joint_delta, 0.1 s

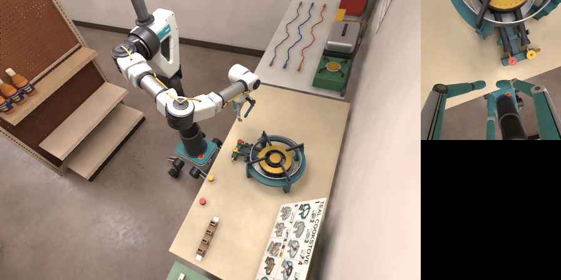R joints 83 22 -101 97 -98 78 31, 435 26 193, 1 0 -100, -70 -71 0, 24, tips 0 -18 200, 16 9 200, -16 9 199. Torso joints 524. Base. Camera 876 -693 1222, -41 41 -82, 83 54 -14

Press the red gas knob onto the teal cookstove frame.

R498503500494502498492501t500499500i500500500m500500500 B488502500
